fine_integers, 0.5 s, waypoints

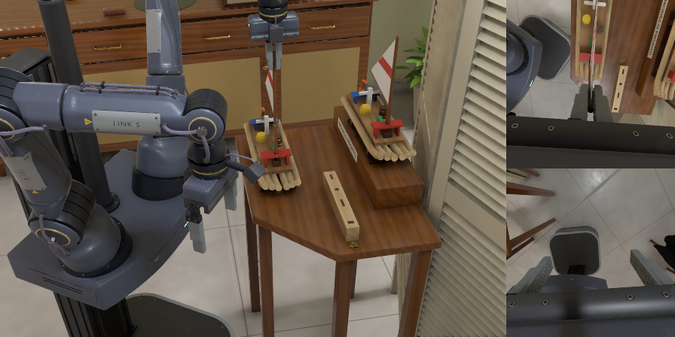R 407 -180 303, 0 0 -100, 0 -100 0, 110. L 308 323 366, -1 2 -100, 84 54 0, 7. Base. Camera 812 -841 990, -36 72 -59, 91 41 -4
40715,-18032,30339,31411,-5,-31,11000,30829,32314,36592,-14998,-27360,-192,688,0,0,0

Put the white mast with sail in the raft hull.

40700,-18023,30344,31415,-5,-15,11000,30842,32396,36151,-14997,-27358,-191,0,-3,11,0
